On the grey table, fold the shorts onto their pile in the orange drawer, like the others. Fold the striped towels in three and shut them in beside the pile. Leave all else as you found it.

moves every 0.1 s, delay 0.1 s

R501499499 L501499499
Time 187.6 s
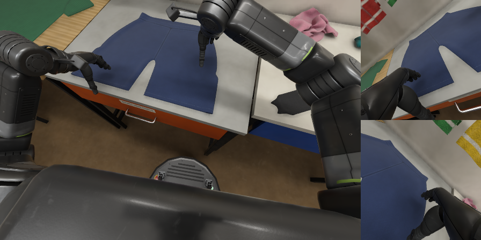C568 R519592356500600500516500599096t515488623i521606624m504606625r487607622l472604602e584565297 L423601335500600500484500401096t515512623i521394624m504394625r487393622l472396602e379594258 E509559

E500491
E500468
E500435
E500401
E500376
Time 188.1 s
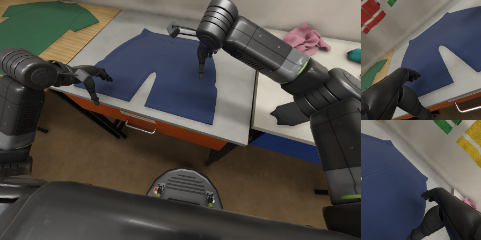C561 R519593355500600500516500599096t515488623i521606624m504606625r487607622l472604602e584566295 L423603333500600500484500401096t515512623i521394624m504394625r487393622l472396602e379596257 E509552

E500361
E500361
E500374
E500401
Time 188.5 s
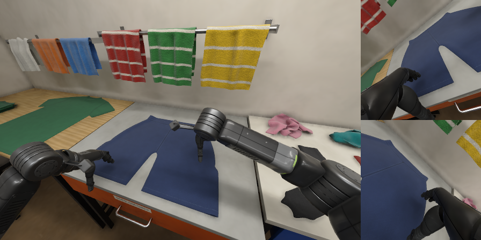C529 R519604349500600500517500599096t515488623i521606624m504606625r487607622l472604602e584577290 L423613329500600500483500401096t515512623i521394624m504394625r487393622l472396602e379607252 E509520

E500438
hold
hold
hold
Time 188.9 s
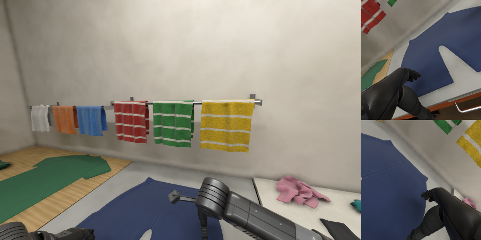C510 R519611349500600500517500599096t515488623i521606624m504606625r487607622l472604602e583584289 L423621329500600500483500401096t515512623i521394624m504394625r487393622l472396602e379614252 E509501

hold
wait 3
E511505
E535516
E567531
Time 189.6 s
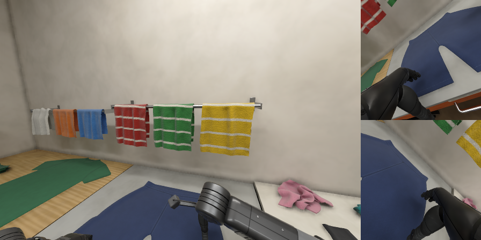C509 R520611349500600500518500598096t515488623i521606624m504606625r487607622l472604602e584584289 L423621329500600500482500402096t515512623i521394624m504394625r487393622l472396602e379614253 E510500

E599546
E626558
E644567
L500498499 E652571
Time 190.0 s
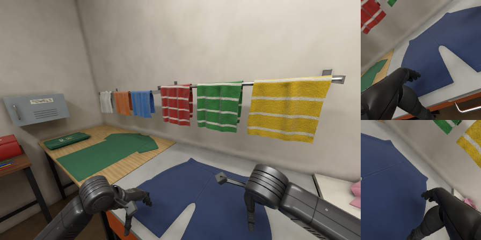C517 R561608334500600500551500586096t515488623i521606624m504606625r487607622l472604602e599581255 L463618349500600500449500414096t515512623i521394624m504394625r487393622l472396602e395611293 E530510

E649569
E636563
E613552
E580538
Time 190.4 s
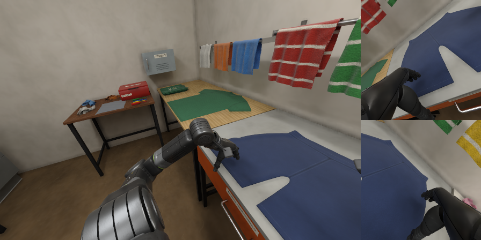C530 R612603277500600500592500539096t515488623i521606624m504606625r487607622l472604602e596576191 L543613348500600500408500461096t515512623i521394624m504394625r487393622l472396602e455606344 E567527

hold
hold
hold
hold
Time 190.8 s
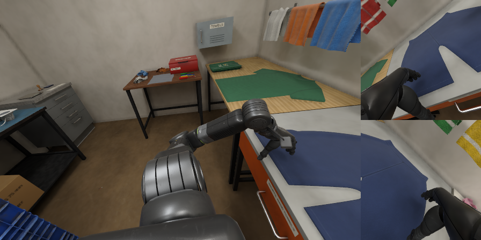C535 R622602245500600500599500512096t515488623i521606624m504606625r487607622l472604602e583575166 L574611332500600500401500488096t515512623i521394624m504394625r487393622l472396602e488604352 E583534

hold
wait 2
E501504
E503524
E505554
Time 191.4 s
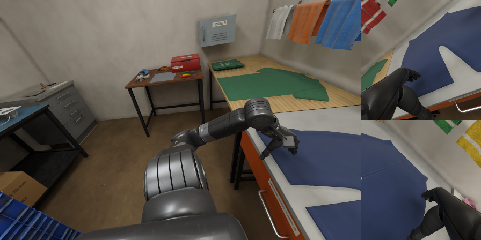C536 R622601244500600500599500511096t515488623i521606624m504606625r487607622l472604602e582574166 L575611331500600500401500489096t515512623i521394624m504394625r487393622l472396602e489604352 E583535

E508584
E509601
E509597
E506573
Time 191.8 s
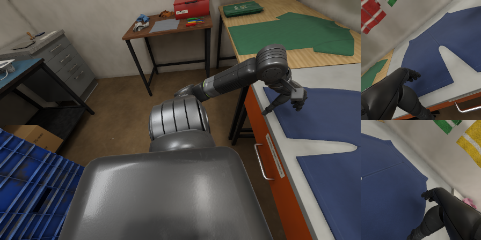C555 R623595244500600500600500508096t515488623i521606624m504606625r487607622l472604602e581568167 L579604332500600500400500491096t515512623i521394624m504394625r487393622l472396602e494598356 E585555

hold
hold
hold
hold
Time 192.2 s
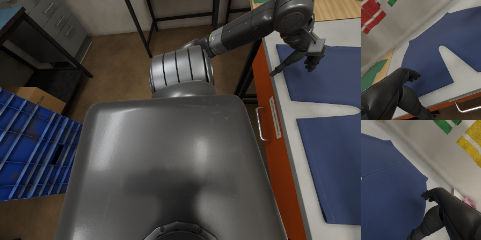C565 R624592245500600500600500507096t515488623i521606624m504606625r487607622l472604602e581565168 L581601334500600500400500493096t515512623i521394624m504394625r487393622l472396602e496595358 E586566

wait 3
E494497
E476490
E448479
E415466
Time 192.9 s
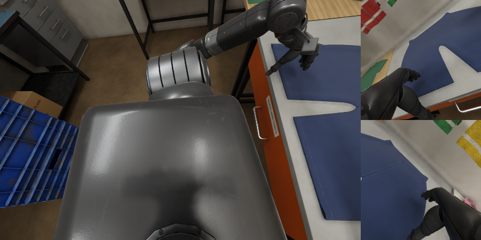C564 R623592251500600500599500512096t515488623i521606624m504606625r487607622l472604602e584565172 L576601338500600500401500488096t515512623i521394624m504394625r487393622l472396602e490595358 E583565

E386455
E362445
E347439
E340436
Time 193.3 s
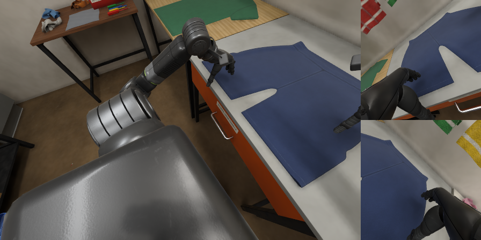C558 R601594304500600500582500557096t515488623i521606624m504606625r487607622l472604602e603567216 L518603358500600500418500443096t515512623i521394624m504394625r487393622l472396602e433597336 E555554

E342437
E354441
E374449
E401460
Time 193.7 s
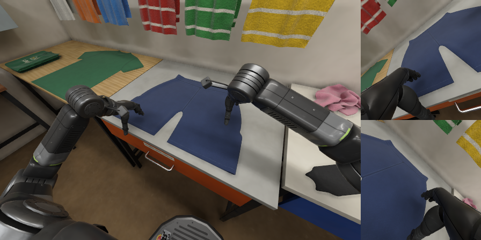C547 R535598348500600500529500596096t515488623i521606624m504606625r487607622l472604602e591571280 L437607340500600500471500404096t515512623i521394624m504394625r487393622l472396602e383601270 E517538

E435474
hold
hold
hold
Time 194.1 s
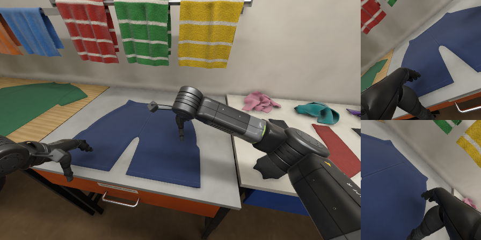C541 R501600352500600500502500600096t515488623i521606624m504606625r487607622l472604602e574573303 L409609317500600500498500400096t515512623i521394624m504394625r487393622l472396602e377603235 E501532

hold
hold
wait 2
B499502499
B495508498
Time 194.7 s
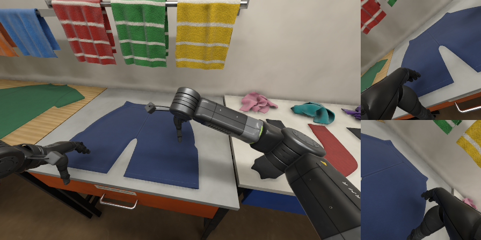C540 R500600352500600500501500600096t515488623i521606624m504606625r487607622l472604602e573573303 L408609316500600500499500400096t515512623i521394624m504394625r487393622l472396602e377603234 E500532

B490516495
B485525493
B480533490
B476540488
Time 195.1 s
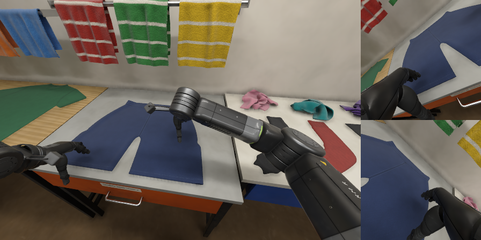C540 R499600352500600500501500600096t515488623i521606624m504606625r487607622l472604602e573573304 L407609316500600500499500400096t515512623i521394624m504394625r487393622l472396602e377603234 E500532

B472546487
B469552485
B467555484
B466557483
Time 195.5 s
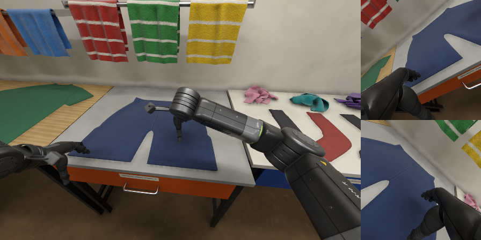C540 R500600352500600500501500600096t515488623i521606624m504606625r487607622l472604602e575573305 L408609316500600500499500400096t515512623i521394624m504394625r487393622l472396602e379603234 E500532

B464559483
B464560482
B465559483
B467555484
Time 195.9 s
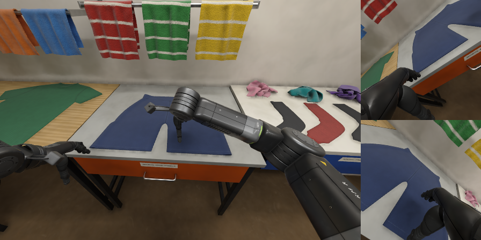C540 R500600352500600500501500600096t515488623i521606624m504606625r487607622l472604602e575573306 L408609316500600500499500400096t515512623i521394624m504394625r487393622l472396602e380603235 E500532

B470550486
B473546486
B477539488
B480532491
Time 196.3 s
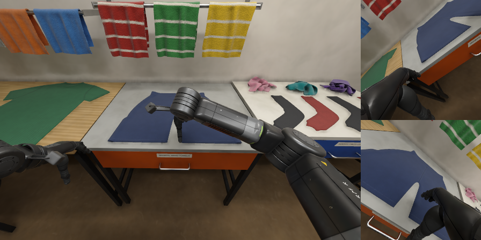C540 R500600352500600500501500600096t515488623i521606624m504606625r487607622l472604602e575573305 L408609317500600500499500400096t515512623i521394624m504394625r487393622l472396602e379603235 E500532

B485524493
B491515495
B496507498
hold
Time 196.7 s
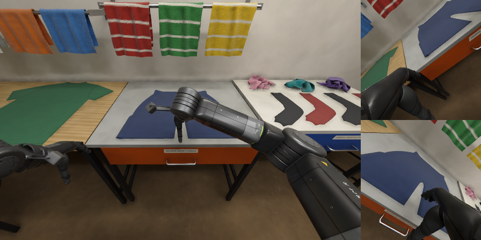C540 R501600352500600500501500600096t515488623i521606624m504606625r487607622l472604602e575573304 L409609317500600500499500400096t515512623i521394624m504394625r487393622l472396602e378603235 E500532

hold
hold
hold
R500503479507500500500t500501501i500499501m500498500r500498500l500499501
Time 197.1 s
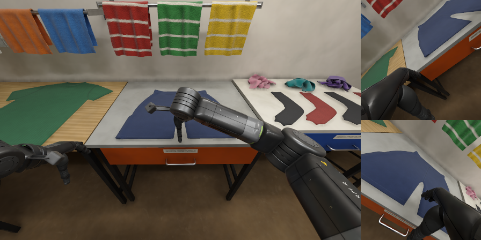C540 R500600352500600500501500600096t515488623i521606624m504606625r487607622l472604602e573573303 L408609316500600500499500400096t515512623i521394624m504394625r487393622l472396602e376603234 E500532

R501510462514500500500t500507501i500493501m500493500r500493500l500495503
R502514456517500500500t500511501i500488501m500488500r500488500l500492504 L502498499
R501515460517500500500t500515501i500486501m500488500r500488500l501492504
R499518467517500500500t500513500i500488500m500488500r500488500l501492504
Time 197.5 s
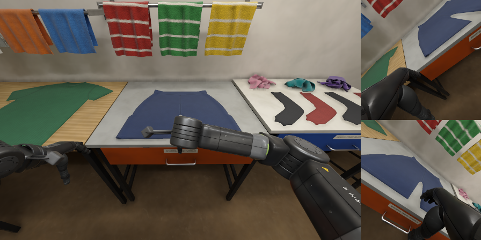C540 R500604339500598519501481598084t515497624i521595626m504597625r488597622l472598606e577578301 L408609316500600500499500400096t515512623i521394624m504394625r487393622l472396602e376603234 E500532

R498521473517500500500t500512500i500489500m500488500r500488500l500492503e499515495
R498523477517500500500t500506500i500490500m500488500r500488500l500491502e497515496
R499525478517500500500t500506500i500496500m500495500r500495500l500493501e495517495
R499527480517500500500t499500500i500501500r500496500l500494500
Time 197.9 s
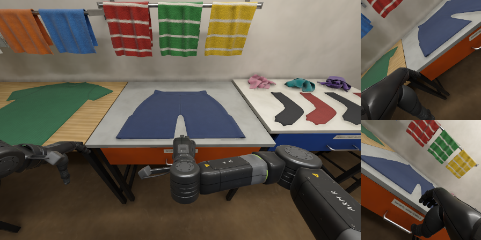C540 R499613329500590543501457590057t515510624i521581626m504582625r488582622l472587609e577585299 L408609316500600500499500400096t515512623i521394624m504394625r487393622l472396602e377603234 E500532

R499528482517500500500t500510499i500496499m500498499l500496500
R499530484517500500500t500501500i500498500m500497500l500499500
R499531486517500500500t501508500i500495500m500497500l500499500
R499531490517500500500t500498500i500501500m500499500e492530485
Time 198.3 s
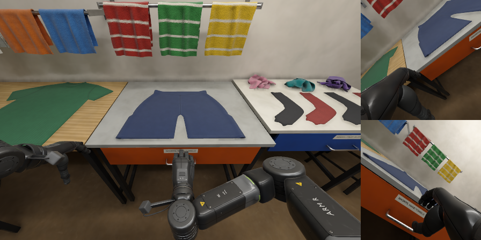C540 R498625323500577564501436577049t515515624i521579625m504580625r488580622l472582609e574594296 L408609317500600500499500400096t515512623i521394624m504394625r487393622l472396602e377603234 E500532

R500530493517500500500i500501500e495533480
R500529496517500500500t500497500e496532478
R500527499517500500500e495528478
R500528503517500500500e494527479
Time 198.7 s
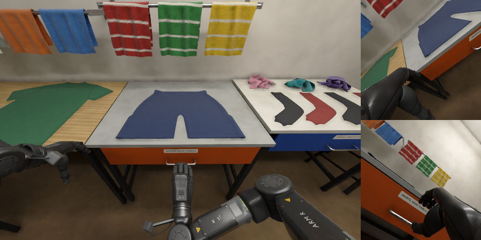C540 R498637321501559581500419559050t515515624i521580625m504579625r488580622l472581609e571607288 L408609317500600500499500400096t515512623i521394624m504394625r487393622l472396602e377603234 E500532

R500527507518500500500e493525479
R499527511518499500500e491525477
R499524513516499500500e489522477
R500516508510500500500e492515484
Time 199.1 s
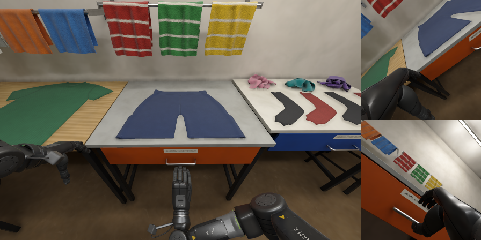C540 R497648325500537593500407537050t515514624i521580625m504579625r488580622l472581609e568617279 L408609316500600500499500400096t515512623i521394624m504394625r487393622l472396602e377603234 E500532

hold
R501499500
hold
hold
hold
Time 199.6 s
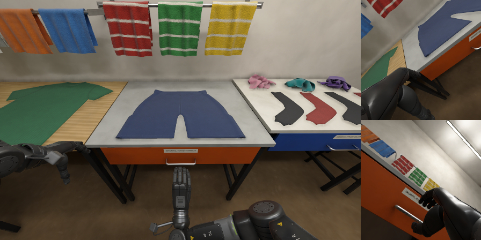C540 R497650327500531595500405531050t515514624i521580625m504579625r488580622l472581609e566621275 L408609316500600500499500400096t515512623i521394624m504394625r487393622l472396602e377603234 E500532

hold
R502499500
hold
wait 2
R500502511e499501497
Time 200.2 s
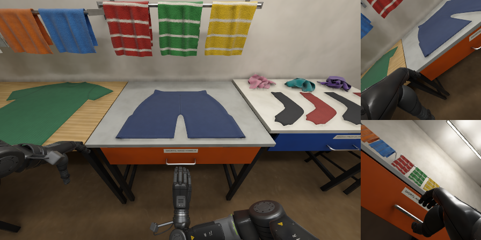C540 R497650327500531595500405531050t515514624i521580625m504579625r488580622l472581609e567621275 L408609316500600500499500400096t515512623i521394624m504394625r487393622l472396602e377603234 E500532

R500505523e497503496
R501506528
R501506527
R501505528
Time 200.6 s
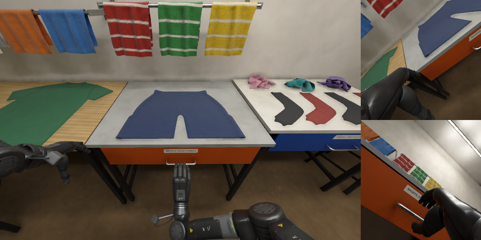C540 R497652335501531595500405531050t515514624i521580625m504579625r488580622l472581609e565622274 L408609317500600500499500400096t515512623i521394624m504394625r487393622l472396602e377603234 E500532

R501505526
R501502517
hold
hold
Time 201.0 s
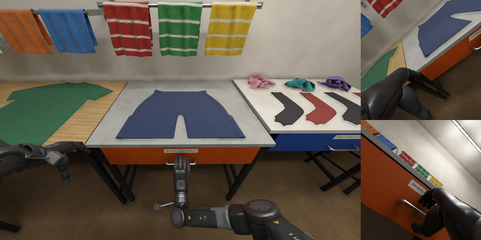C540 R498654345501531595500405531050t515514624i521580625m504579625r488580622l472581609e562621276 L408609316500600500499500400096t515512623i521394624m504394625r487393622l472396602e377603234 E500532

hold
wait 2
R500500499
hold
hold
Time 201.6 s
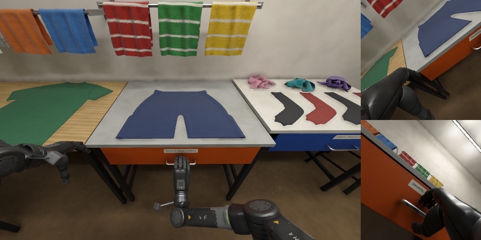C540 R497655345501531595500405531050t515514624i521580625m504579625r488580622l472581609e562621276 L408609317500600500499500400096t515512623i521394624m504394625r487393622l472396602e377603234 E500532

hold
Rt500505500i500495500m500496500r500495500l500495500
hold
Rt500505500i500495500m500496500r500495500l500496500
Rt500504500i500495500m500496500r500495500l500495500
Rt500504500i500495500m500496500r500495500
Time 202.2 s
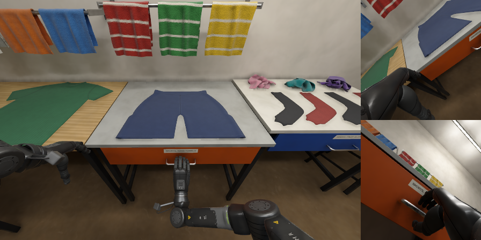C540 R497655345501531595500405531041t515519624i521575625m504575625r488575622l472577609e562621276 L408609317500600500499500400096t515512623i521394624m504394625r487393622l472396602e377603234 E500532

Rt500504500i500495500m500496500r500495500l500495500
Rt500504500i500495500m500496500r500495500l500495500
Rt500504500i500495500m500496500r500495500l500495500
Rt500504500i500495500m500496500r500495500l500495500
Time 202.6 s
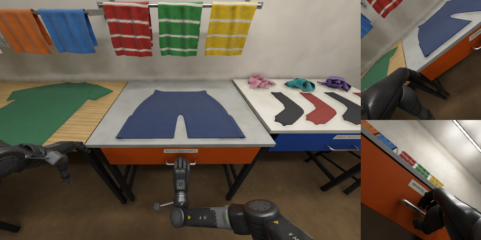C540 R497655345500531595500405531031t515523624i521568625m504570625r488568622l472571609e562621276 L408609317500600500499500400096t515512623i521394624m504394625r487393622l472396602e377603234 E500532

Rt500504500i500495500m500496500r500495500l500495500
Rt500504500i500494500m500496500r500495500l500495500
Rt500504500i500494500m500496500r500495500l500494500
Rt500504500i500494500m500496501r500495500l500494500
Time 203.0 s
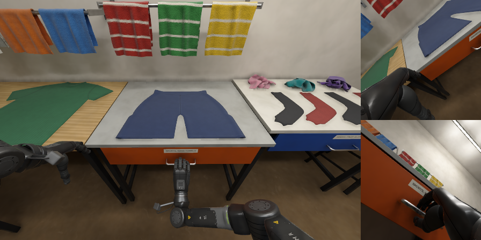C540 R497655345500531595500405531020t515528624i521562626m504565625r488562622l472564609e562621276 L408609317500600500499500400096t515512623i521394624m504394625r487393622l472396602e377603234 E500532

Rt500505500i500494500m500496501r500495500l501494500
Rt499505500i500494500m500495500r500494500l501494500
Rt499505500i500494500m500494500r500494500l500494500
Rt500505500m500494500r500497500l500496500
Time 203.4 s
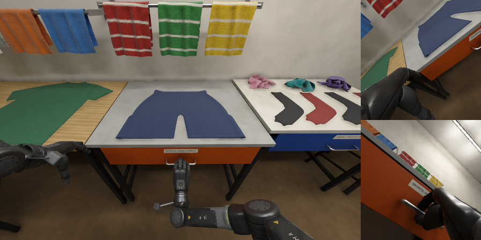C540 R497655345501531595500405531009t515534624i521555626m504560626r488556622l473557609e562621276 L408609317500600500499500400096t515512623i521394624m504394625r487393622l472396602e377603234 E500532

Rt500501500i500498499m500494500r500500499
Rt500503499i500496498m500499499r500498499
Rt502517494i499488496m500497498r501496498l500498499
Rt504532486i498481492m500494496
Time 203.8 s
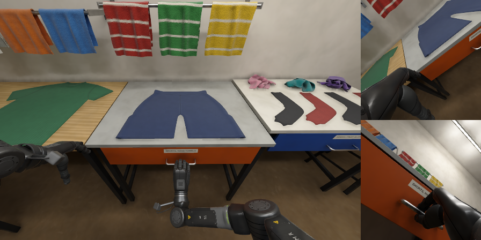C540 R497654345500531595500405531004t515534625i521553626m504553625r487554622l472553610e562621276 L408609317500600500499500400096t515512623i521394624m504394625r487393622l472396602e377603234 E500532

Rt506541478i497476488m500491495r501494498l501498499
hold
hold
hold
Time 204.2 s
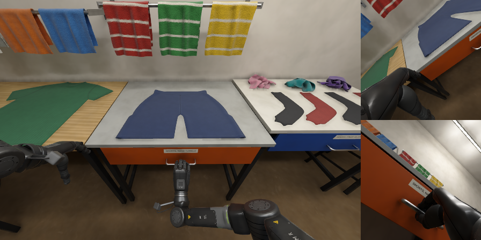C540 R498655345501531595499405531000t515538624i521550626m503550623r488552622l472553609e562621276 L408609316500600500499500400096t515512623i521394624m504394625r487393622l472396602e377603234 E500532

Rt505537480r501494497
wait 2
R500498489
R500498481
R500498476
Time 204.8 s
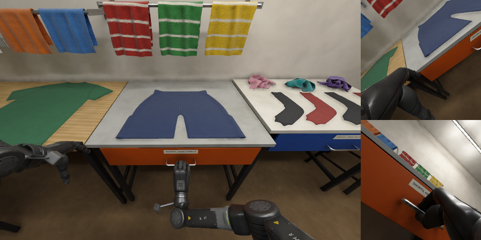C540 R498655343501531595499405531000t515538624i521550625m503550623r488552622l472553609e562621275 L408609316500600500499500400096t515512623i521394624m504394625r487393622l472396602e377603234 E500532

R500498477
R500498478
R500498478e506508488
R500498478e506509486
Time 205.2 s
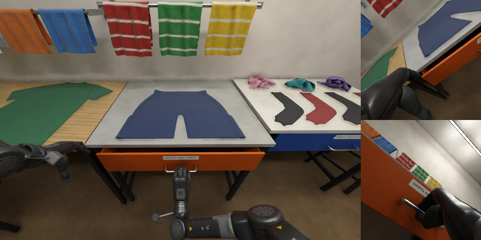C540 R497655334501531595499405531000t515538624i521550625m503550623r488552622l472553609e565623273 L408609316500600500499500400096t515512623i521394624m504394625r487393622l472396602e377603234 E500532

R500498477t504537480r500495498l500497499e506509485
R500498477e505509483
R500498477e505508485
R500498478e505508484
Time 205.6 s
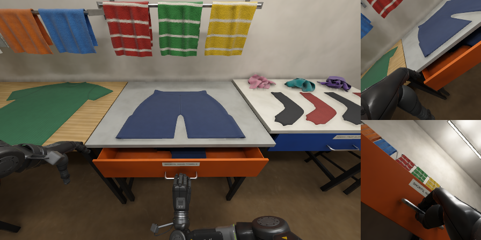C540 R497655326501531595499405531000t515538624i521550625m503550623r487552622l472553609e567627267 L408609317500600500499500400096t515512623i521394624m504394625r487393622l472396602e377603234 E500532

R500498478e505509482
R500498478
R500498478
R500498478
